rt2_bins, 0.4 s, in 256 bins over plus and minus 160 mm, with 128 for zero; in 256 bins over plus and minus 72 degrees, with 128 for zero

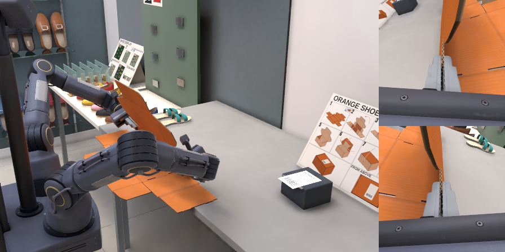R 457 -171 90, 12 96 -26, 92 -1 40, 2. L 461 168 89, 10 -96 -26, -92 1 -39, 2. Base. Camera -227 -1323 738, 50 78 -37, 84 -54 -1

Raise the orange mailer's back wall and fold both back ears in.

0 156 128 134 134 166 130 255 156 127 134 123 166 126 254 128 128 128
